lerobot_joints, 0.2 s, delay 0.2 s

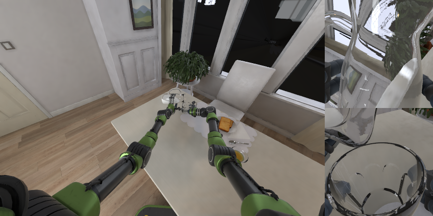R joints 9 42 48 70 -77 22, 855 -175 810, 82 36 -44, 41 -91 0, 71, tips 0 -45 145, 12 44 146, -12 43 146. L joints -19 43 46 26 -25 -10, 889 -71 884, 92 -30 24, 12 -36 -93, 80, tips 0 51 145, 12 -45 147, -12 -47 146. Torso joints 456. Camera 121 3 1468, 74 4 -67, 5 -100 0
{"right_j1.pos": 9.2, "right_j2.pos": 42.4, "right_j3.pos": 48.1, "right_j4.pos": 69.6, "right_j5.pos": -77.1, "right_j6.pos": 22.2, "right_grip.pos": 56, "right_thumb_x.pos": 0.0, "right_thumb_y.pos": -44.7, "right_thumb_z.pos": 145.2, "right_index_x.pos": 11.5, "right_index_y.pos": 44.2, "right_index_z.pos": 146.2, "right_middle_x.pos": -11.5, "right_middle_y.pos": 42.7, "right_middle_z.pos": 146.4, "left_j1.pos": -18.6, "left_j2.pos": 42.5, "left_j3.pos": 45.9, "left_j4.pos": 25.6, "left_j5.pos": -25.4, "left_j6.pos": -9.5, "left_grip.pos": 64, "left_thumb_x.pos": 0.0, "left_thumb_y.pos": 51.5, "left_thumb_z.pos": 144.8, "left_index_x.pos": 11.5, "left_index_y.pos": -45.0, "left_index_z.pos": 146.7, "left_middle_x.pos": -11.5, "left_middle_y.pos": -47.1, "left_middle_z.pos": 146.4, "t1.pos": 456.0}

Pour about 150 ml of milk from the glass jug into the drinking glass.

{"right_j1.pos": 9.2, "right_j2.pos": 42.3, "right_j3.pos": 48.3, "right_j4.pos": 69.6, "right_j5.pos": -77.1, "right_j6.pos": 22.2, "right_grip.pos": 44, "right_thumb_x.pos": 0.0, "right_thumb_y.pos": -32.8, "right_thumb_z.pos": 144.3, "right_index_x.pos": 11.5, "right_index_y.pos": 34.7, "right_index_z.pos": 145.5, "right_middle_x.pos": -11.5, "right_middle_y.pos": 32.2, "right_middle_z.pos": 145.5, "left_j1.pos": -19.0, "left_j2.pos": 42.2, "left_j3.pos": 48.6, "left_j4.pos": 17.0, "left_j5.pos": -26.9, "left_j6.pos": -7.2, "left_grip.pos": 52, "left_thumb_x.pos": 0.0, "left_thumb_y.pos": 18.5, "left_thumb_z.pos": 140.8, "left_index_x.pos": 11.5, "left_index_y.pos": -22.0, "left_index_z.pos": 143.6, "left_middle_x.pos": -11.5, "left_middle_y.pos": -23.7, "left_middle_z.pos": 144.3, "t1.pos": 456.3}
